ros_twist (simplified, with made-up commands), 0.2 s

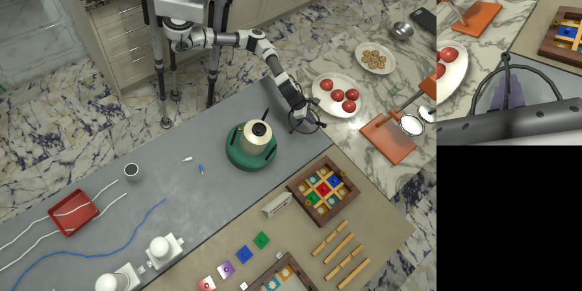R 470 656 122, 10 74 -66, 99 -13 0, 6. Base. Camera 1159 233 1104, -44 2 -90, -15 98 10

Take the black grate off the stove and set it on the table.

twist: {linear: {x: -0.010, y: 0.014, z: -0.227}, angular: {x: 0.00, y: 0.00, z: 0.04}}
gripper: {position: 0.000}
cmd_vel: {linear: {x: 0.000, y: 0.000}, angular: {z: 0.00}}
